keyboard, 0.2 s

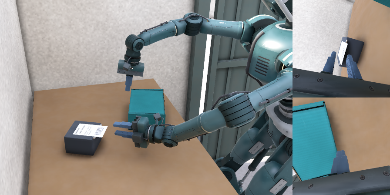R -74 619 1266, -15 99 0, -99 -15 -2, 0. L -100 663 1005, -93 8 35, 10 99 3, 28. Base. Camera 756, 1 47 89, 100 -1 0

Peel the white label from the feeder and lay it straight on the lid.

L> a6 f10 s8 k2 e3 j3
